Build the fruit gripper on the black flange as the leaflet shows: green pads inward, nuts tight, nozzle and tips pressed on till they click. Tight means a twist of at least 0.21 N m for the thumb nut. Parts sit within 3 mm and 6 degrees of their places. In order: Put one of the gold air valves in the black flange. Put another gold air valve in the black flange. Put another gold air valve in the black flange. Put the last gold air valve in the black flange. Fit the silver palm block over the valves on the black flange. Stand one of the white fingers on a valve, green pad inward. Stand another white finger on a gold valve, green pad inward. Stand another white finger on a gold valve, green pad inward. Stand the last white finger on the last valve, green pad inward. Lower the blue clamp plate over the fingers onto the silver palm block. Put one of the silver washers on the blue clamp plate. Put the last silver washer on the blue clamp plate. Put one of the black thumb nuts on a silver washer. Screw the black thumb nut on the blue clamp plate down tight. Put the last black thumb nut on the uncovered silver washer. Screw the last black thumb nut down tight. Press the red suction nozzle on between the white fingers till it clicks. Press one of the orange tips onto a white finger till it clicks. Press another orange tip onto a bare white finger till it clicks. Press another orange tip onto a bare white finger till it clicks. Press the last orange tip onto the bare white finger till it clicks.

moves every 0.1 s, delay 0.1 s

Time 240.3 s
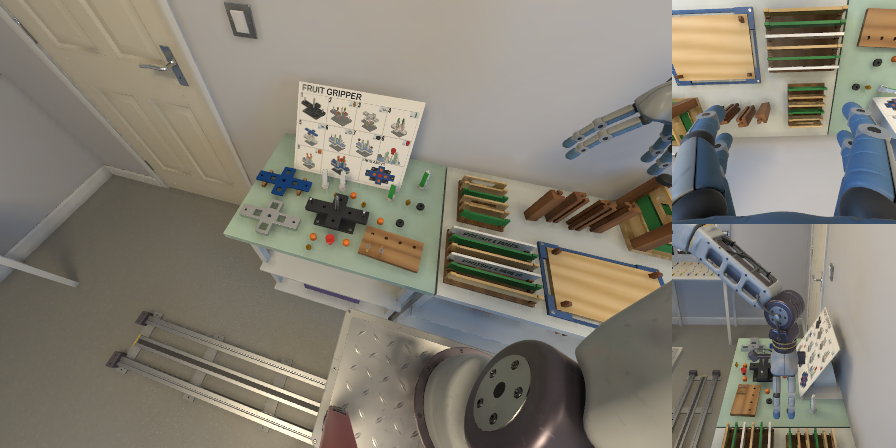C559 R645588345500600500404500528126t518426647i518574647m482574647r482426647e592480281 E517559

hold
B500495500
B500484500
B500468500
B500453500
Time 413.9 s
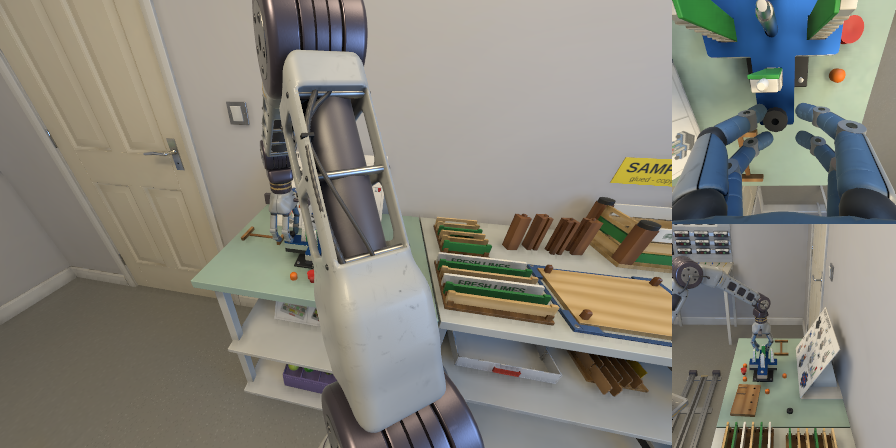C531 R464605407500600501482501402028t518477647i518521646m482522647r482479647e495492332 E448531

R496501518t500503499
R485500505t500499500
R479500505i500495499
R481501509i500493499
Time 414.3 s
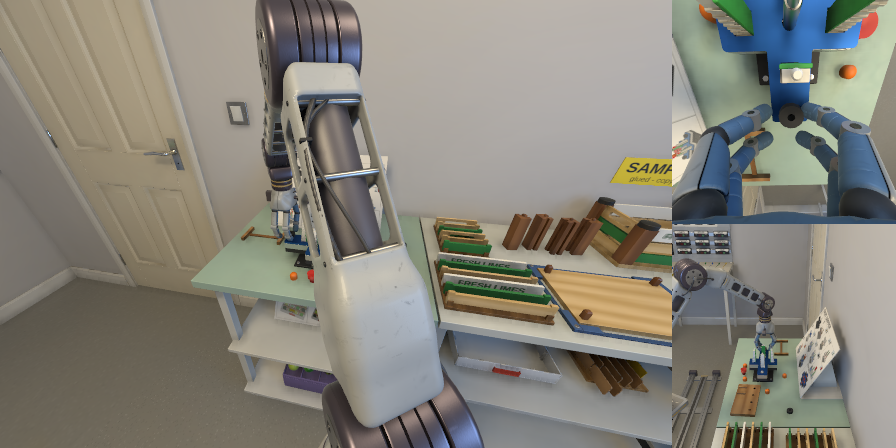C531 R460605411500600500482500402032t519479646i518527648m482522647r482479647e493496335 E448531

R486500495i500492498
R491500477i500491498
R503499481i500496499
R514501496i500500501
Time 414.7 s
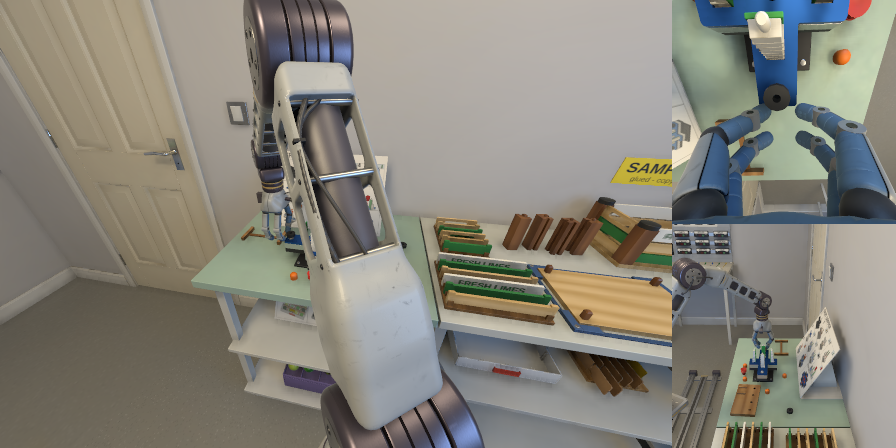C531 R456605407500600501481501402026t519478647i518520646m482522647r482479647e491495333 E448531

R521501498i500502501
R521501492t500504499
R516500505t500506499i500501500
R509500520t500507498
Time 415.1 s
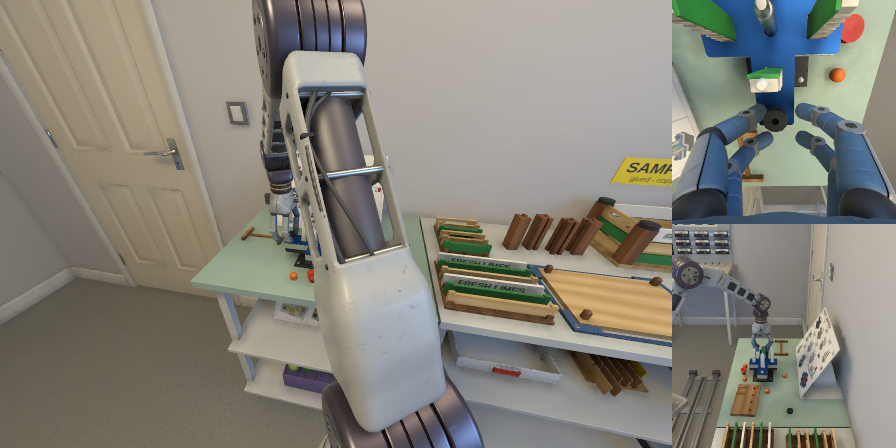C531 R464605407500600501482501402028t518477647i518521647m482522647r482479647e495492332 E448531

R496501518t500503499
R485500505t500499500
R479500505i500496499
R481500509i500493499
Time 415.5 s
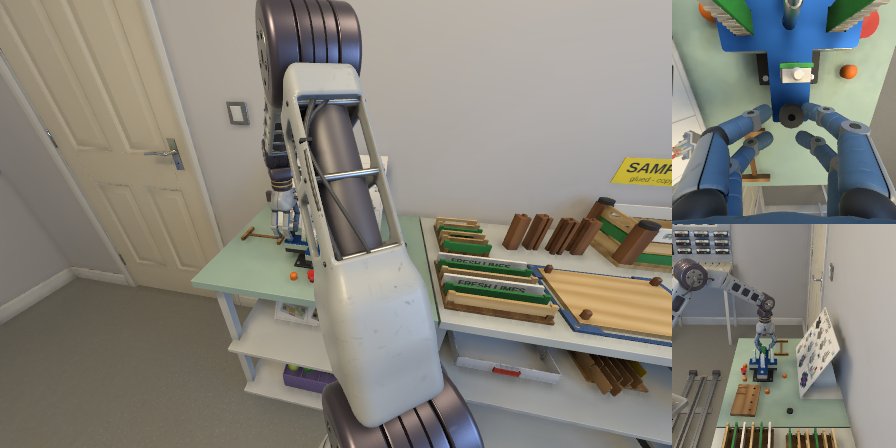C531 R461605411500600500482500402032t518479646i518527648m482522647r482479647e494495335 E448531

R485500495i500492498
R491500477i500490498
R503499481i500496499
R515501496i500501500
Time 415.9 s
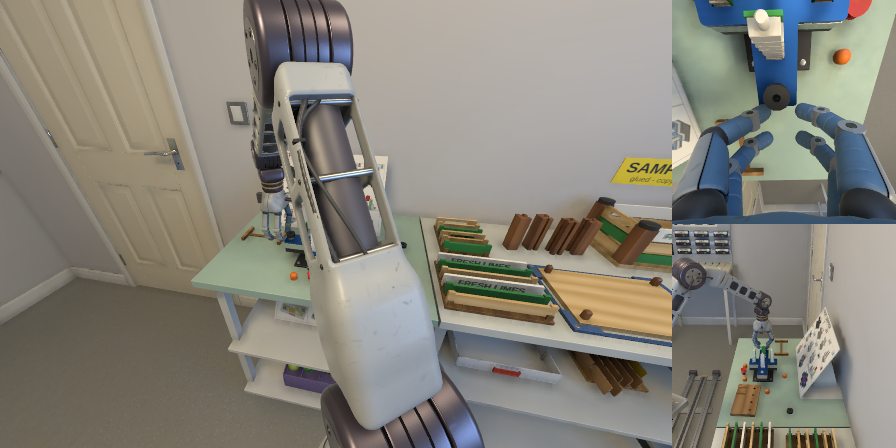C531 R457605407500600501482501402026t518477647i518519646m482522647r482479647e491494332 E448531

R521501498
R520501492t501504500
R516500505t501506499
R511500521t501507498
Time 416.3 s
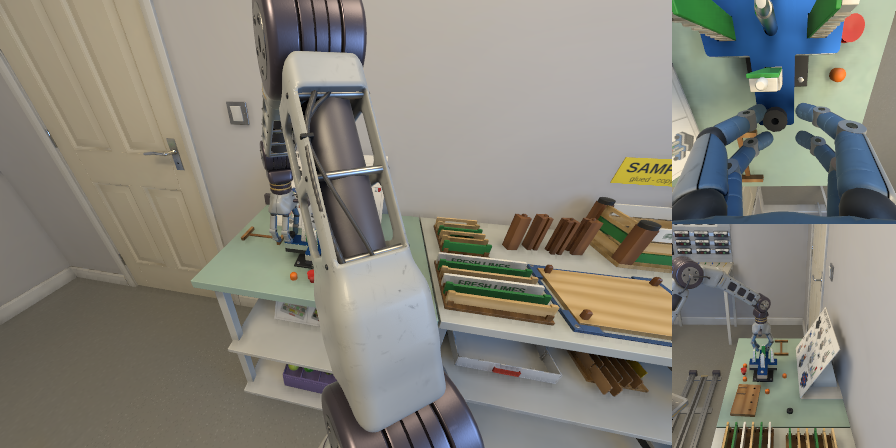C531 R464605407500600501482501402029t518477647i518521646m482522647r482479647e495492332 E448531

R505501521
Rt500499500
hold
Ri500496500
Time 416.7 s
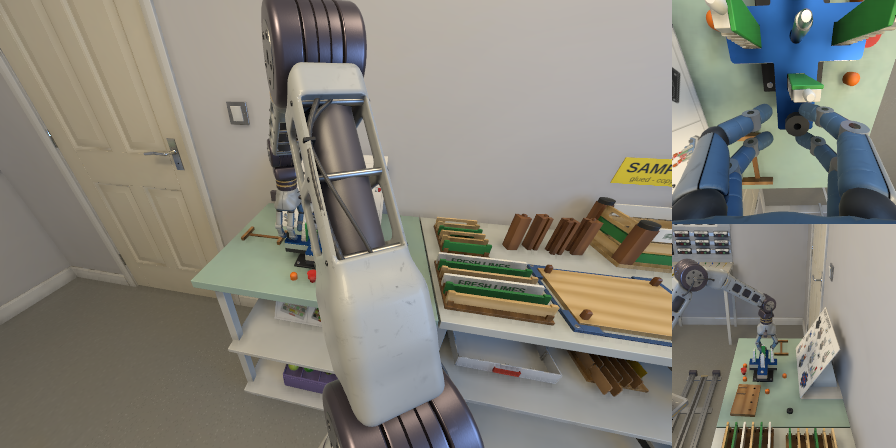C531 R466605412500600500481500402030t519479646i518525647m482522647r482479647e495495335 E448531

R498500500i500495499
R490500498i500494499
R482500496i500494499
R478500503i500493499
R480500509i500491498
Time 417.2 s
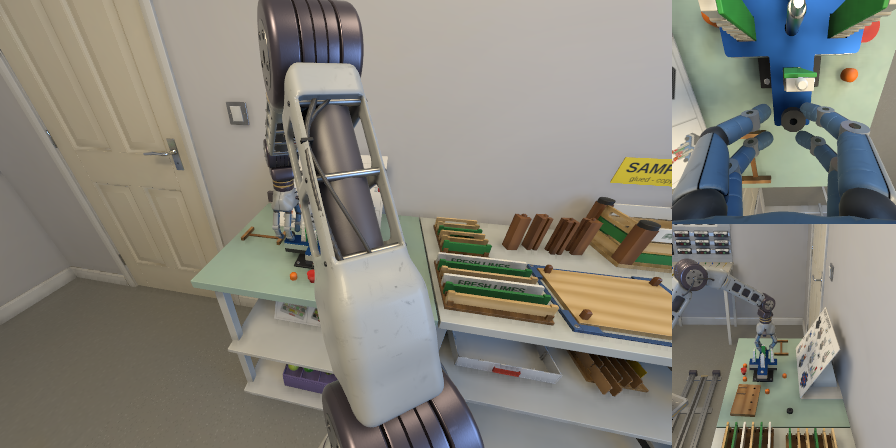C531 R461605411500600500482500402032t519478647i518526648m482522647r482479647e493496335 E448531

R485500496i500490498
R492500478i500489497
R504499481i500495499
R514501496i500502500
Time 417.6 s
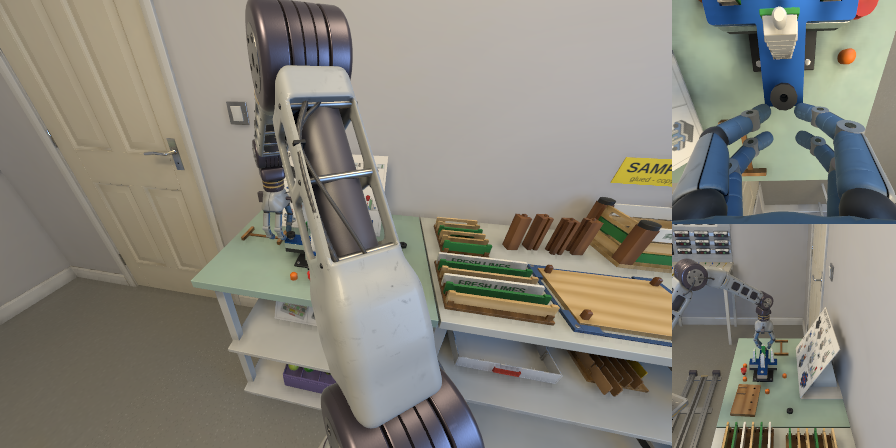C531 R456605408500600501481500402024t519478647i518518646m482521647r482479647e491495334 E448531

R521501497i500505501
R520501492t501504499
R515500504t501506499
R509501521t500507499
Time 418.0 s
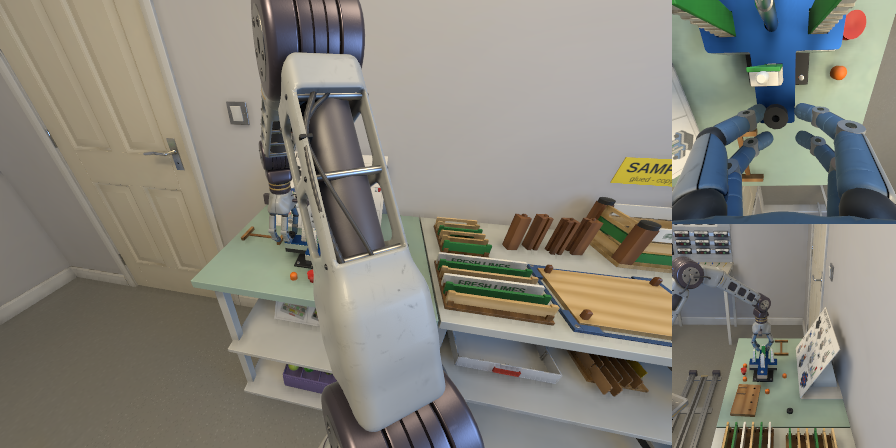C531 R463605406500600501482501402031t518474648i518520646m482521647r482479647e494492331 E448531

R496501518
R485500505t500499500
R479500505
R481500509i500493499
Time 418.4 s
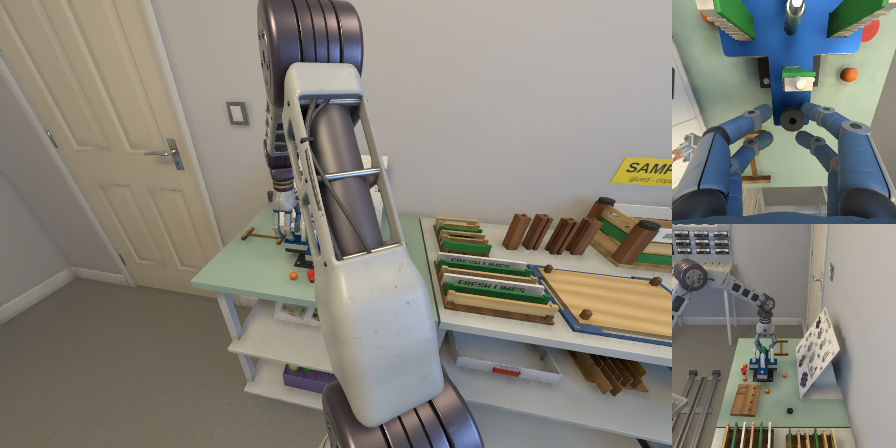C531 R462605411500600500481500402031t518480647i518527647m482521647r482479647e494495335 E448531

R485500495i500492499
R491500477i500490498
R503499481i500495499
R515500496i500500499
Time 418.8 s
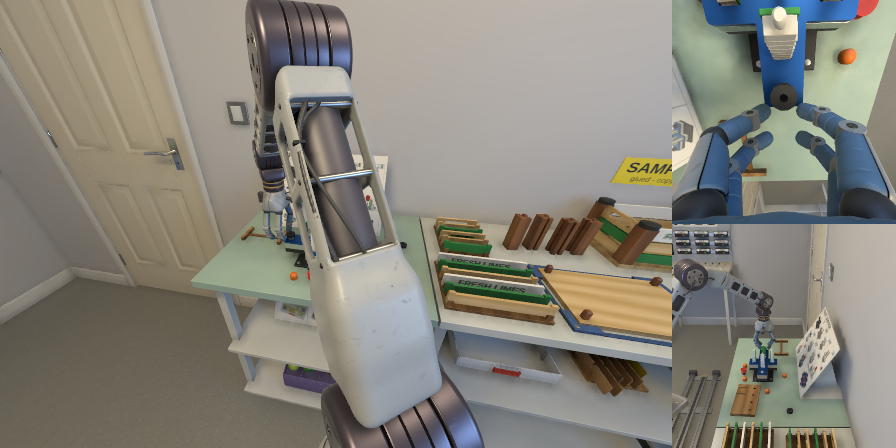C531 R456605408500600501481500402027t519478647i518521647m482521647r482479647e491495334 E448531

R521501498i500502501
R520501492t501504499
R515501504t500506499
R509501520t500507498
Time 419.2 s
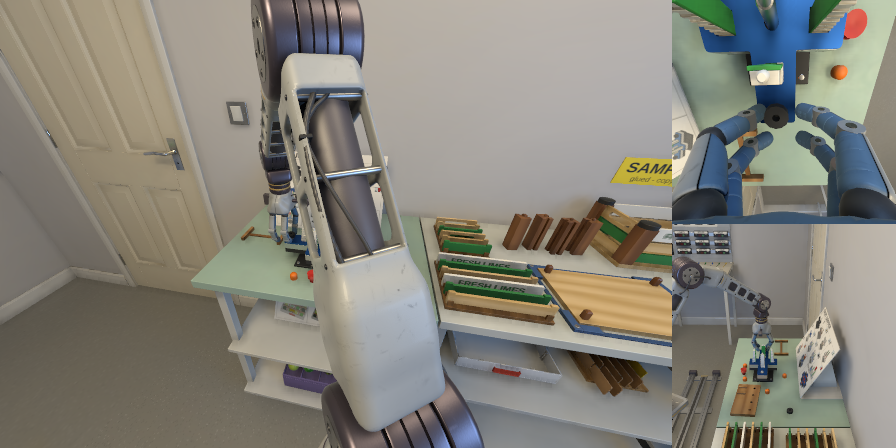C531 R464605406500600501482501402031t519475647i518521647m482521647r482479647e495493332 E448531

R496501518t500503499
R485499505t500499500
R479499505i500496499
R481500509i500494498
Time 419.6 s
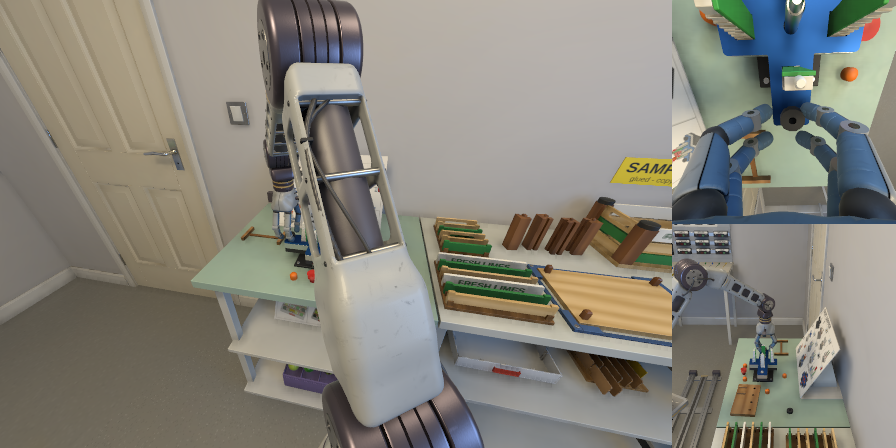C531 R462606411500600500481500402031t519480646i518527648m482521647r482479647e494495335 E448531

R486500495i500492497
R492500478i500491497
R503499481i500496499
R514501496i500500501
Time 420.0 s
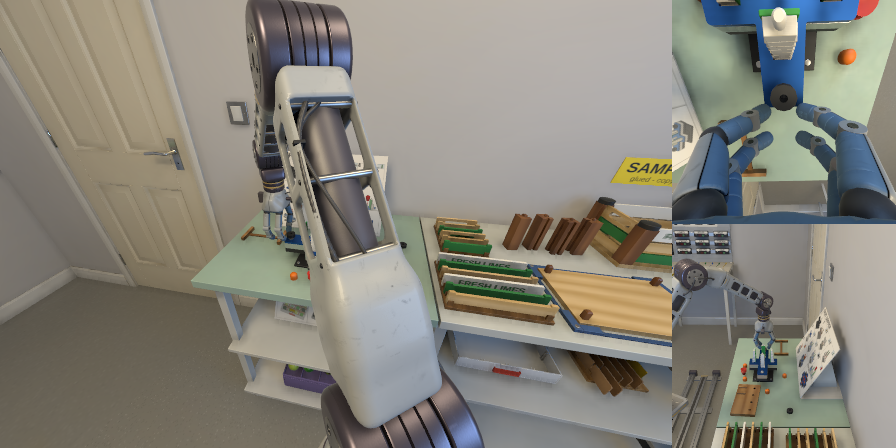C531 R456605408500600501481501402026t518479646i518520646m482521647r482479647e491495334 E448531

R521501497i500502501
R521501492t501504499
R516501504
R509501520t501507499
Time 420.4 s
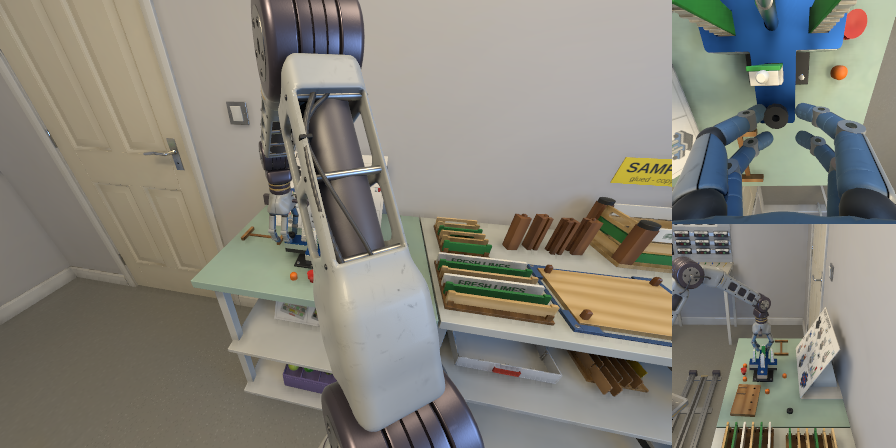C531 R463606406500600501482501402031t518474648i518521646m482521647r482479647e494492331 E448531

R495501518
R486499504t499500500
R486500498t499499500
R493500499i500494499
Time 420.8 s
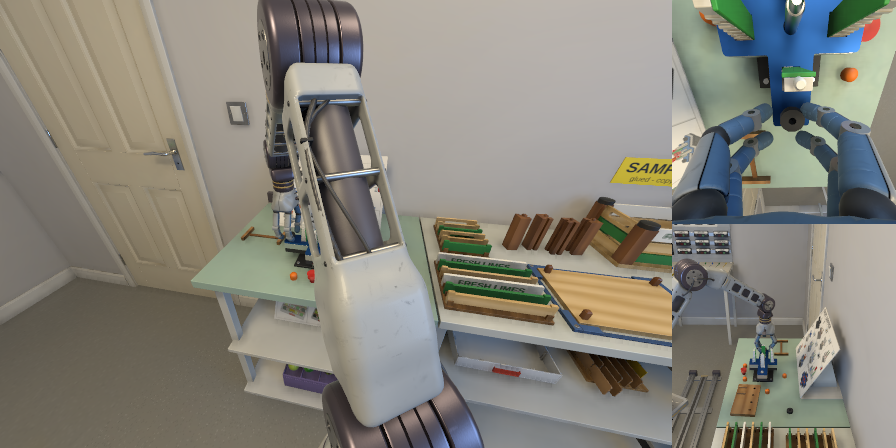C531 R462606411500600500482500402031t519480646i518526647m482521647r482479647e493495335 E448531

Rt500499500i500493499
hold
R499500501i500493498
R494500506i500492498
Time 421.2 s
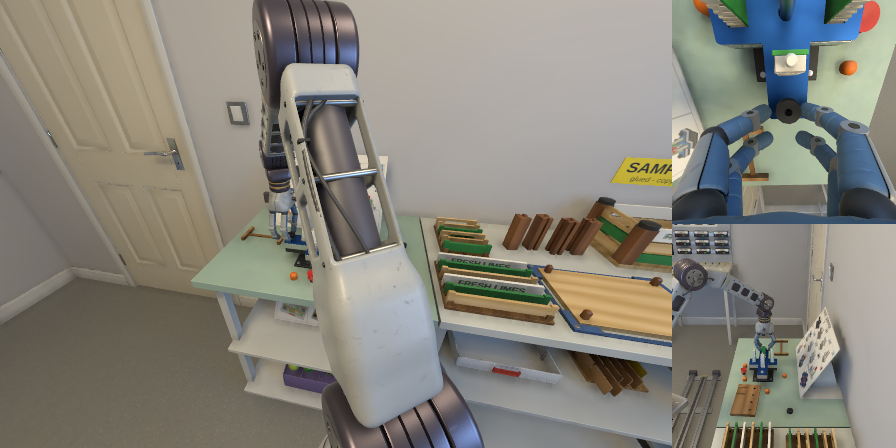C531 R461606410500600500481500402030t518479646i518525647m482521647r482479647e493495335 E448531

R488500512
R487500500i500490498
R491500480i500489497
R501499478i500493498
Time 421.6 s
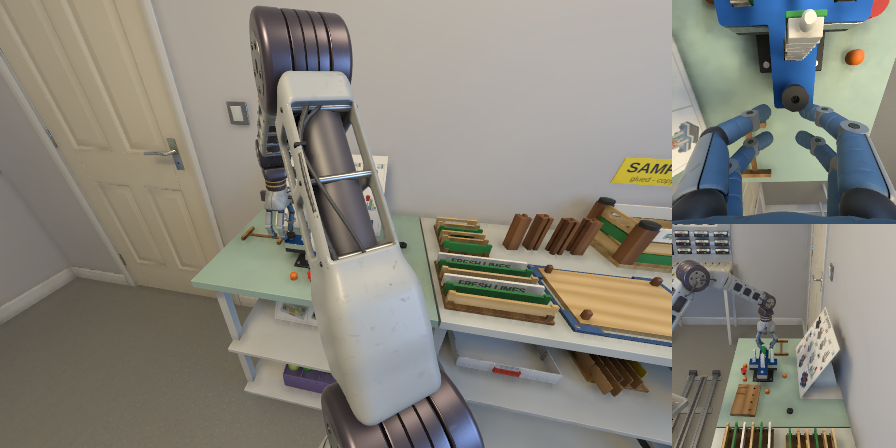C531 R457606411500600500481500402025t518478647i518519646m482521647r482479647e491495334 E448531

R512500493i500502500
R520501499i500505502
R522501492
R517501501t501505499i500503501
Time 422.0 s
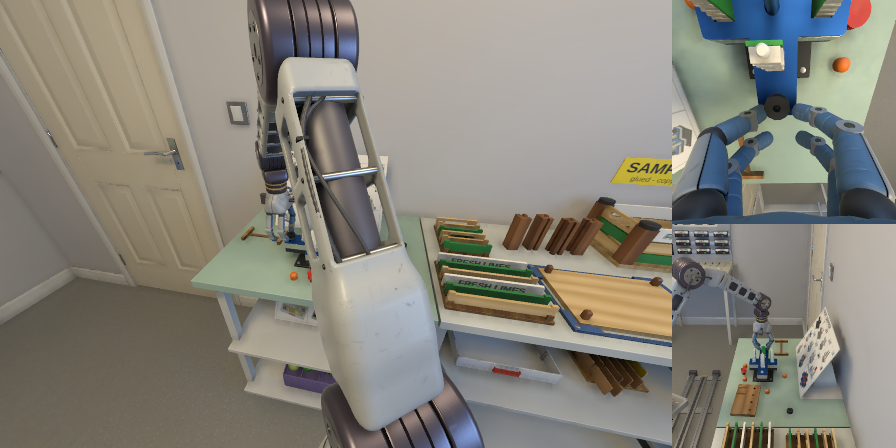C531 R461606407500600501482501402030t518474647i518519646m482521647r482479647e494493332 E448531

R511500518t501507499
R498501520i500501500
R486499507t500501500
R479499504t500499500
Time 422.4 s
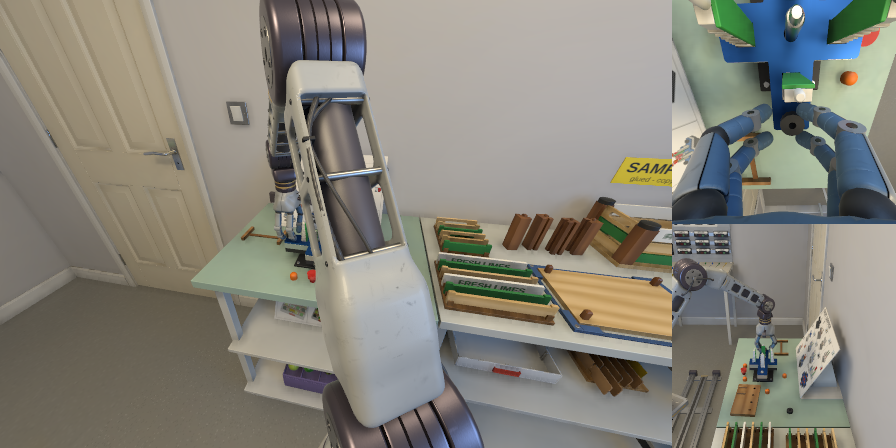C531 R465606411500600500481500402028t519480647i518524647m482521647r482479647e495495335 E448531

R480500510i500494499
R485501499i500492498
R490500479t500499500i500491498
R501499478i500494498
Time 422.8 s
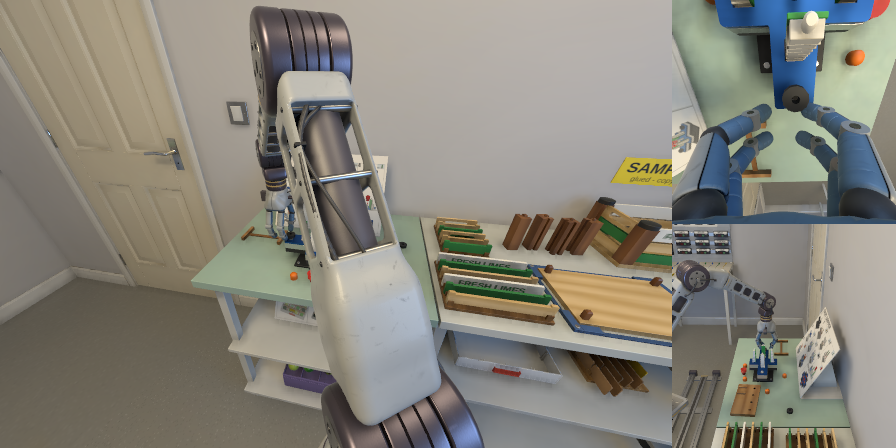C531 R457606412500600500481500402030t519479647i518524647m482521647r482479647e491497336 E448531

R513500494i500499500
R520501499i500502501
R521501492i500502501
R516501501t501505499
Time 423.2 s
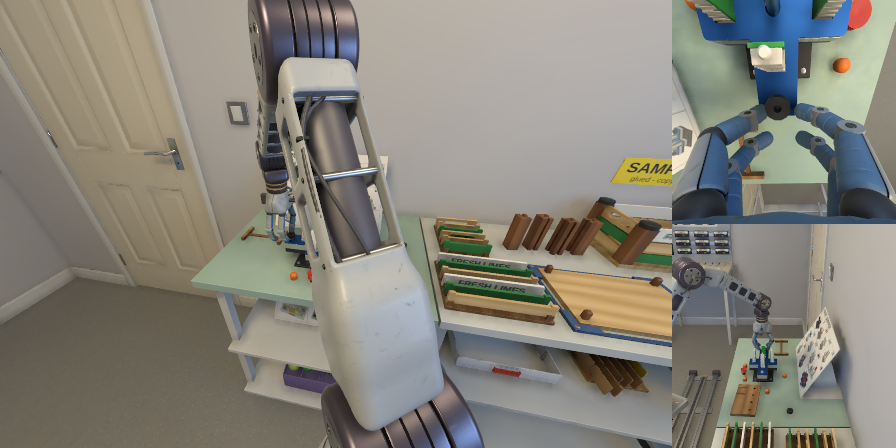C531 R461606407500600501482501402031t518474648i518520647m482521647r482479647e494493332 E448531

R511500518t500507499i500501500
R498501520t500504499
R487500507t499500500
R480500504t500499500
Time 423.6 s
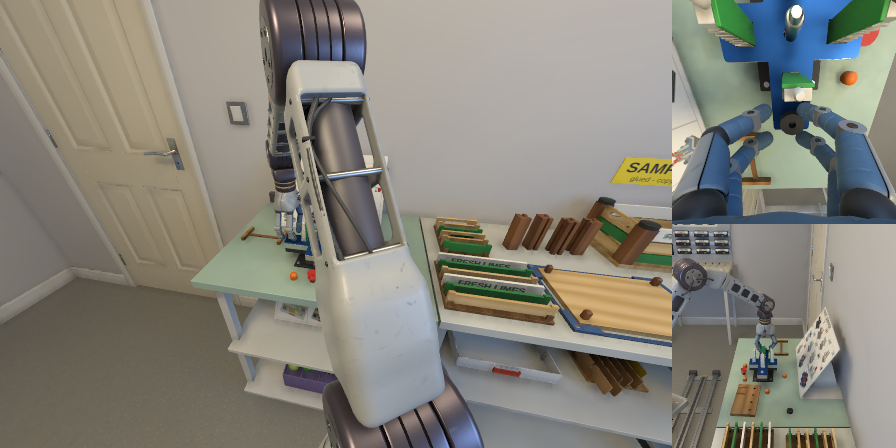C531 R464606411500600500481500402031t519480646i518526648m482521647r482479647e494495335 E448531

R480500509i500493499
R484500498i500492498
R490500479i500490498
R501499479i500495499
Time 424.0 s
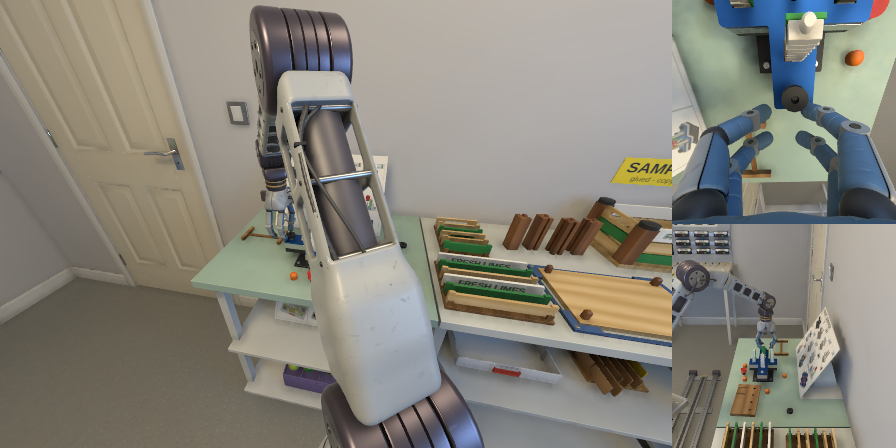C531 R457606410500600500481500402027t518479647i518522647m482521647r482479647e491495334 E448531

R513500494i500500501
R520501499i500502501
R521501492i500502500
R516501501t501505499
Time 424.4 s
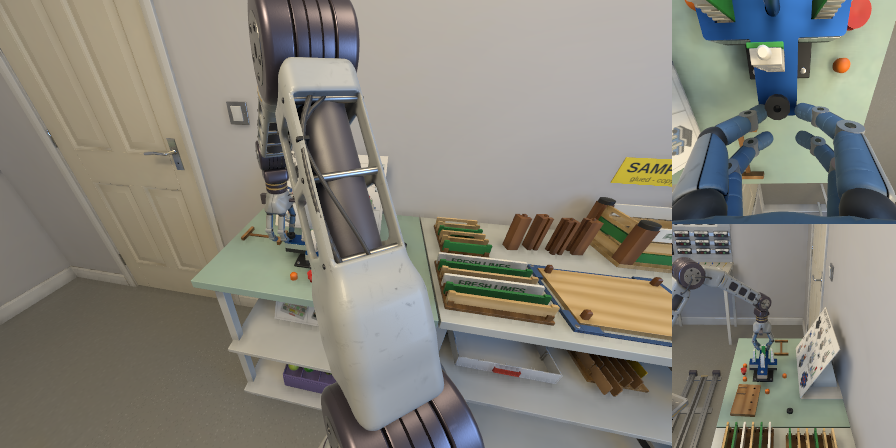C531 R461606407500600501482501402031t518474648i518521647m482521647r482479647e494493332 E448531

R511500518t501507499
R498501520t500504499
R487500506t499500500
R485500496t500499500
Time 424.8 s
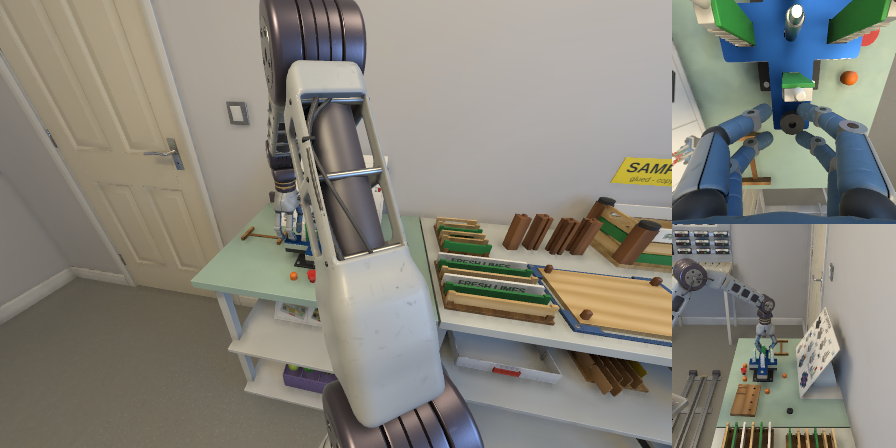C531 R464606411500600500481500402029t519480647i518525647m482521647r482479647e494495335 E448531

R491500494i500494499
Rt500499500i500494499
R500500498
Ri500499500
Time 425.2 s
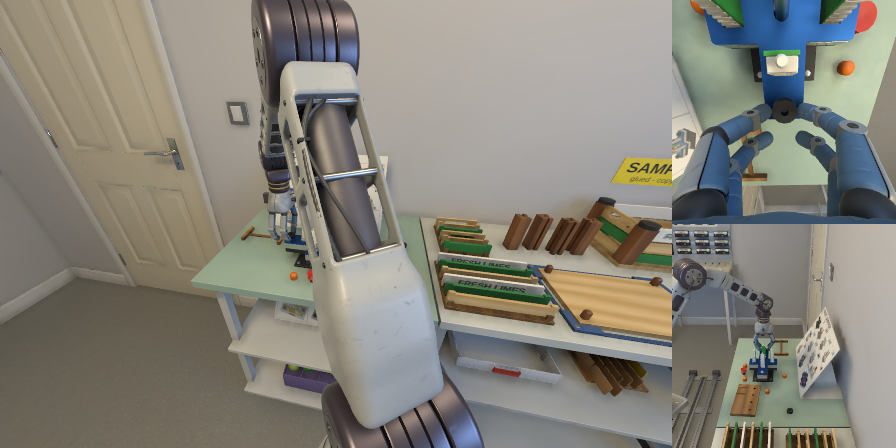C531 R461606409500600500481500402027t519479647i518522647m482521647r482479647e493495334 E448531

hold
Rt500499500i500501500m500501500r500499500
R500500500500497500500t500497500i500504500m500503500r500497500
R500500499500493500500
R500500498500487500500
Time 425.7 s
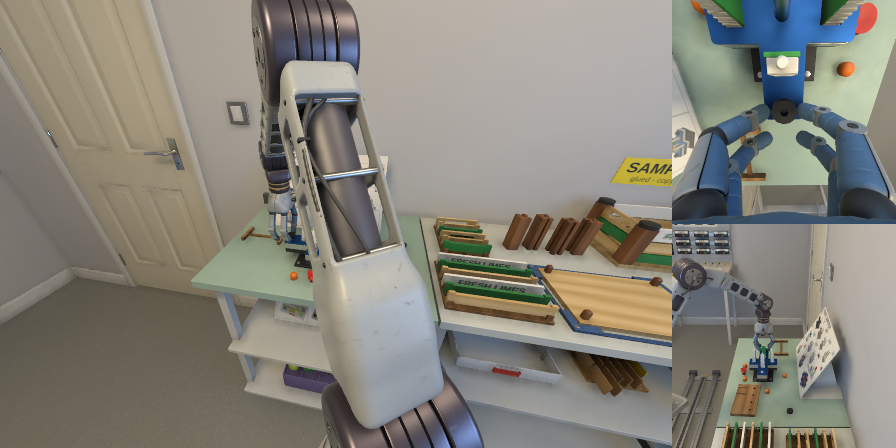C531 R461606409500600501484500401031t518477647i518523647m482523647r482477647e493494334 E448531

R500499497500483500500i500501500
R499500497500482500500
R499500497500484500500
R500501498500488500500
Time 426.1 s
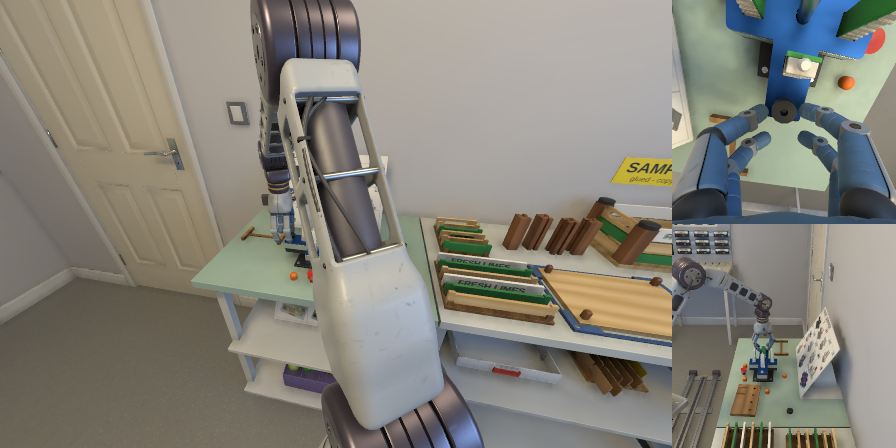C531 R460606408500600500509501400033t518475647i518525647m482524647r482476647e493494333 E448531

R501500499500493500500
R500500500500496500500
hold
hold
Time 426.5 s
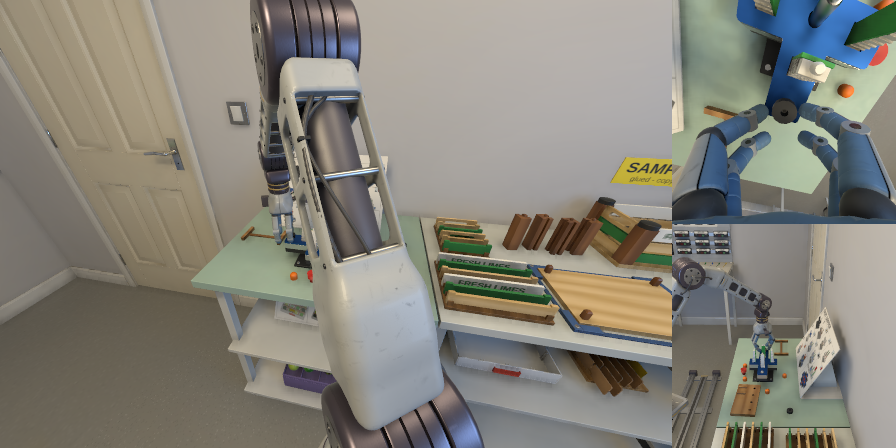C531 R461606408500600501517501401033t518475647i518525647m482524647r482476647e493494333 E448531

hold
Rt500503500i500497500m500497500r500503500
Rt500506500i500494500m500495500r500506500
Rt500506500i500491500m500495500
Rt500505500i500495500m500495500r500506500
Ri500501500m500495500r500506500
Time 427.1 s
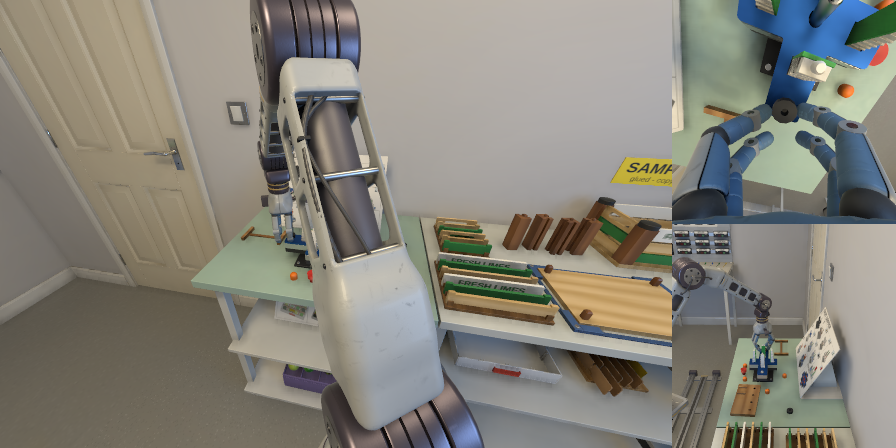C531 R461606408500600501517501401025t518480647i518521647m482521647r482480647e493494333 E448531

Rt500500499i500501499m500495500
Rt500510496i500484494m500487495r500512495
Rt500520491i500468486m500474487r500525486
Rt500528486i500458477m500466478r500534478
